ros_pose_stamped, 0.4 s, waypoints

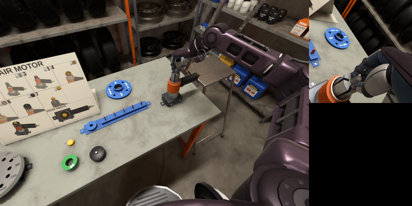R 550 -247 211, 3 5 -100, 78 62 6, 2, tips 13 31 104, 22 48 106, 5 44 104, -9 36 47, -18 35 43. Base. Camera 124 -24 584, 59 -17 -79, -28 -96 0
pose: {position: {x: 0.5504, y: -0.2468, z: 0.2108}, orientation: {x: 0.436, y: 0.899, z: 0.029, w: 0.004}}
gripper: {position: 0.0019}
thumb: {thumb_x: 0.0126, thumb_y: 0.0314, thumb_z: 0.1042}
index: {index_x: 0.0215, index_y: 0.0477, index_z: 0.1059}
middle: {middle_x: 0.0048, middle_y: 0.0442, middle_z: 0.1043}
ring: {ring_x: -0.0089, ring_y: 0.0359, ring_z: 0.0471}
little: {little_x: -0.0184, little_y: 0.0347, little_z: 0.0428}
base: {forward: 0.0000, left: 0.0000, turn_left: 0.000}

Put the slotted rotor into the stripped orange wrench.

pose: {position: {x: 0.5501, y: -0.2467, z: 0.2018}, orientation: {x: 0.437, y: 0.899, z: 0.030, w: 0.004}}
gripper: {position: 0.0000}
thumb: {thumb_x: 0.0165, thumb_y: 0.0437, thumb_z: 0.1000}
index: {index_x: 0.0177, index_y: 0.0350, index_z: 0.1008}
middle: {middle_x: 0.0047, middle_y: 0.0435, middle_z: 0.1039}
ring: {ring_x: -0.0087, ring_y: 0.0357, ring_z: 0.0469}
little: {little_x: -0.0178, little_y: 0.0339, little_z: 0.0436}
base: {forward: 0.0001, left: -0.0001, turn_left: 0.000}
